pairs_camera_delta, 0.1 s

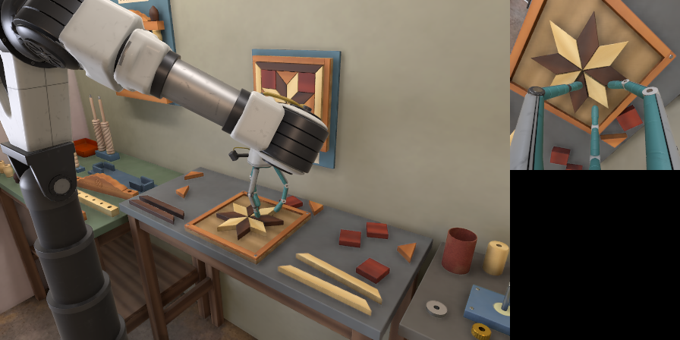R 27 114 1049, 4 92 40, 53 -35 77, 58, tips 0 -35 200, 31 18 200, -30 17 199. Base. Camera 563, -4 -92 -40

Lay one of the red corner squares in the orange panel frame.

position x=+0 y=-3 z=-2 grip=+7 thumb thumb_x=+0 thumb_y=-5 thumb_z=+0 index index_x=+5 index_y=+3 index_z=+0 middle middle_x=-5 middle_y=+3 middle_z=+0 | base forward=+0 left=+0 turn_left=+0.0
